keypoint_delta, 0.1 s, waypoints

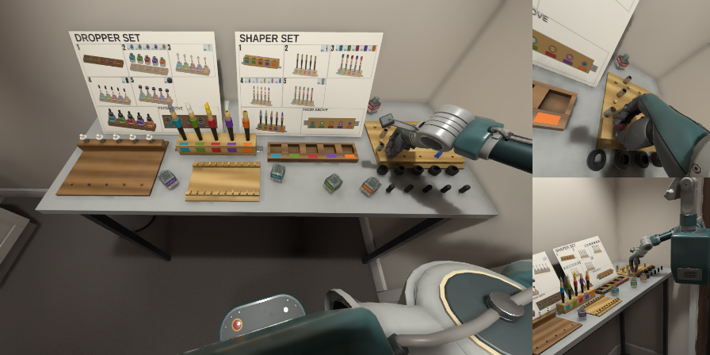R 381 497 419, 0 100 0, 36 0 93, 4, tips 15 37 124, 24 57 125, 7 57 125, -10 40 63, -21 39 56. Base. Camera 536, 0 83 55, 100 0 0

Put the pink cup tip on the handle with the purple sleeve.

R498485500502500504498500496t501508498i499497499m500496499r500500498l500501499 B500500500
